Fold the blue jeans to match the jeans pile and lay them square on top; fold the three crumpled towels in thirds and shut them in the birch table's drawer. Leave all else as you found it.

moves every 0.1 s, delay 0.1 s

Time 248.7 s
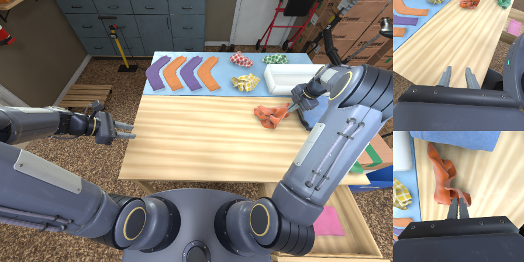C558 R614646374493598518525519405004e583555304 L438632332566570528539500408034e424533267

R482464497502502505500 L504498499501500498500
R480464496502502505500 L506497498501500498500
R479464496501502505500 L507498499501500498500
R478464496501503505500 L507498499501500498500
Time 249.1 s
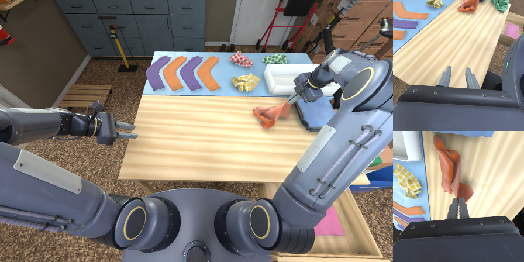C558 R606631373487597521521523405004e580547297 L440631332568567529539500408034e424533267

R477464496502503505500 L508497499501500498500
R476464495502502504500 L509497498501500497500
R475466494501502504500 L509497498501500497500
R473467495501502505500 L508497499501500498500
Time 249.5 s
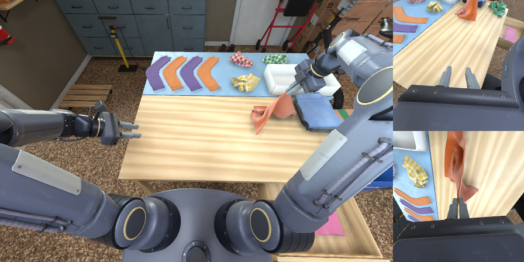C558 R597617372482596523516526405004e577541289 L444630332570565530539500408034e423533267

R473470495502502505500 L508497499501500498500
R473471494502502505500 L508498499501500498500
R472472493501502505500 L507498499501501498500
R472474493499502505500 L506498499501501498500
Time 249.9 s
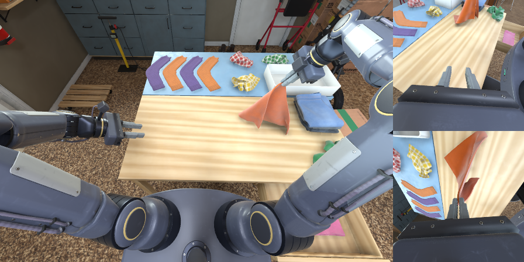C558 R585603370476594526511529405004e575537281 L447629332572562531539500408034e423533266

R471474493499502505500 L506498499501501497500
R470475493499502505500 L506497498501501497500
R469476492499502505500 L506498498501501498500
R469477491500502505500 L506498499501501498500
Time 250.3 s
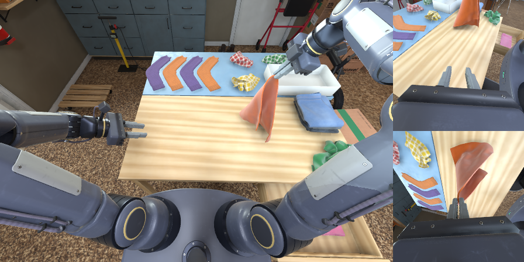C558 R571591367470592526505529404004e574535275 L450628331575559530537500407034e424533267

R469478491500502504500 L506498499501501498500
R469479491499502504500 L505498499501500498500
R469480491499502504500 L505498499501500498500
R468481491499502504500 L505498499501501498500
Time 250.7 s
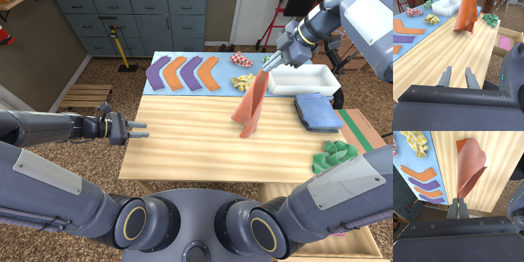C558 R557582363465590526500528404004e573533270 L453628332577556530537500407034e424533268

R468482490499502505500 L505498498501501498500
R468483490499502505500 L505499499501501498500
R470485490500501504500 L504499499
R469486491500501504500 L504498499501500498500
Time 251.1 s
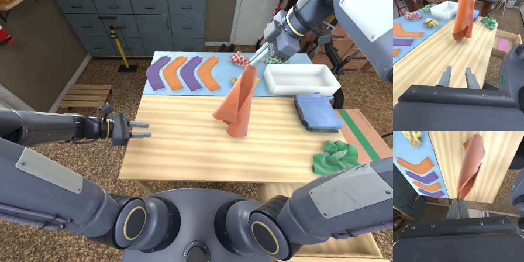C558 R542574360460588526495526404004e572532267 L455627331579553530535500406034e424533269

R469487491499501504500 L505498498501501498500
R470488491499502503500 L504499499
R471488491500502503500 L504498499501501498500
R474490491500501503500 L504498499
